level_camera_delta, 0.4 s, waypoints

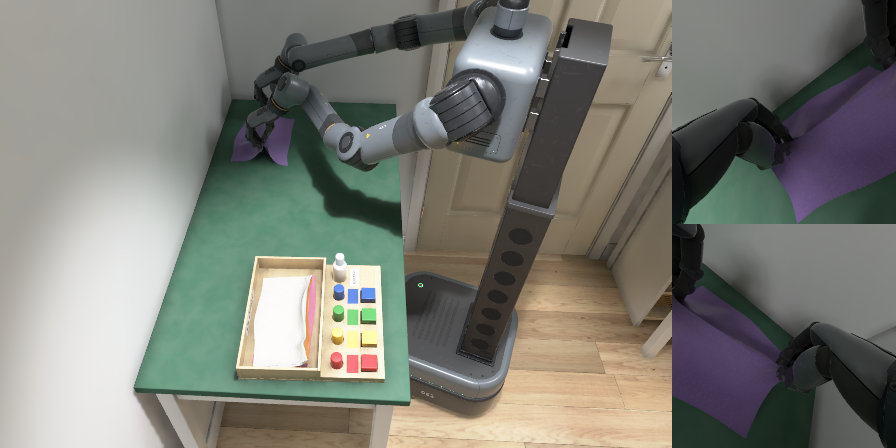R -225 983 1504, 1 100 0, -100 1 1, 0, tips 17 46 121, 25 58 124, 6 57 124, -13 53 121. L -228 988 1316, 0 100 -1, 100 0 -2, 0, tips 17 -46 121, 25 -59 124, 6 -58 124, -13 -53 121. Base. Camera 1051, 0 72 69, 100 0 0

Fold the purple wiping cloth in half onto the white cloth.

R500504500t504524487i499482492m500490495r500500500 L501506500t504476487i498519492m500509496r500500500 B500500500
